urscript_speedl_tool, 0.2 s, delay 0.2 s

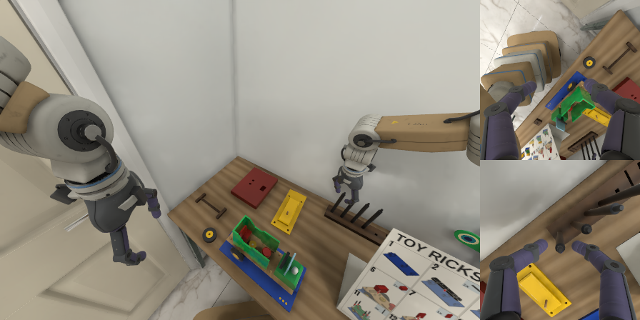R 403 518 381, 22 97 6, 23 0 -97, 33, tips 0 -25 146, 0 24 146. L -182 317 145, 1 100 1, -4 -1 100, 65, tips 0 42 146, 0 -40 147. Base. Head -7 41. Camera 1413, 0 66 75, 100 0 0

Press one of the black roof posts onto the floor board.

speedl(in_tool([0.000, 0.000, 0.000, 0.00, 0.00, 0.00]), a=5) # right
rq_move(209) # right
set_thumb([0.000, 0.026, 0.000]) # right
set_index([0.000, -0.029, 0.000]) # right
speedl(in_tool([0.000, 0.000, 0.000, 0.00, 0.00, 0.00]), a=5) # left
rq_move(122) # left
set_thumb([0.000, 0.000, 0.000]) # left
set_index([0.000, 0.000, 0.000]) # left
set_base([0.000, 0.000, 0.00])
set_head([0.00, 0.00])
